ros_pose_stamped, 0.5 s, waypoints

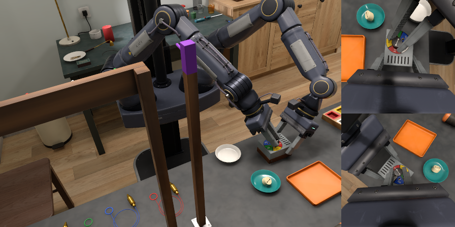R 547 221 73, 42 41 -81, 70 -72 0, 23. L 541 257 36, 2 -55 -83, -100 -4 0, 70. Camera 1095 -252 724, -78 19 -60, 31 94 -11
right_pose: {position: {x: 0.5466, y: 0.2208, z: 0.0729}, orientation: {x: -0.881, y: -0.357, z: -0.287, w: 0.118}}
right_gripper: {position: 0.0232}
left_pose: {position: {x: 0.5406, y: 0.2567, z: 0.0357}, orientation: {x: 0.689, y: -0.664, z: 0.208, w: 0.202}}
left_gripper: {position: 0.0699}

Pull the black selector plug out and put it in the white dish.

right_pose: {position: {x: 0.5469, y: 0.2198, z: 0.0974}, orientation: {x: -0.880, y: -0.357, z: -0.289, w: 0.118}}
right_gripper: {position: 0.0003}
left_pose: {position: {x: 0.5405, y: 0.2564, z: 0.0330}, orientation: {x: 0.689, y: -0.664, z: 0.208, w: 0.202}}
left_gripper: {position: 0.0540}
